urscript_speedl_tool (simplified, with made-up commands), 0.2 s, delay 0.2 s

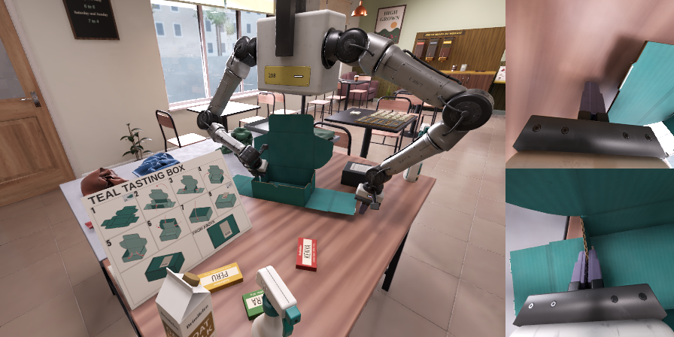R 38 537 1046, 36 76 54, 88 -9 -46, 2. L 443 594 801, -15 98 8, -88 -17 44, 0. Base. Camera 613, -1 44 90, 100 3 0

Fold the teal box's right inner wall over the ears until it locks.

right: speedl(in_tool([0.000, 0.000, 0.000, 0.00, 0.00, 0.00]), a=5)
right: rq_move(255)
left: speedl(in_tool([0.004, -0.002, -0.001, 0.00, 0.00, 0.00]), a=5)
left: rq_move(255)
set_base([0.000, 0.000, 0.00])
